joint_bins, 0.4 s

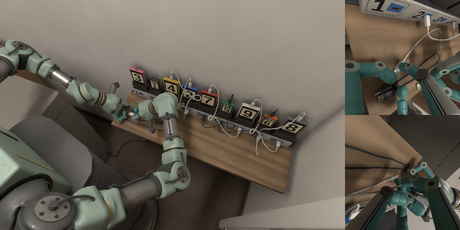R joints 42 20 -52 83 111 -93 -39, 451 16 859, -23 65 -73, -24 69 69, 12, tips 0 28 99, 7 2 141, -7 2 141. L joints 66 40 -113 110 22 -37 -108, 468 72 824, 43 -53 -73, 46 -57 68, 10, tips 0 0 147, 16 -10 108, -17 -10 109. Torso joints 448. Base. Camera 197 -426 1705, 36 31 -88, 58 -81 -5

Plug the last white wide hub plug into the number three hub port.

127 130 129 131 126 130 131 24 128 128 128 128 128 128 128 128 128 127 126 128 126 127 128 128 18 128 128 128 128 128 128 128 128 128 128 128 128 128
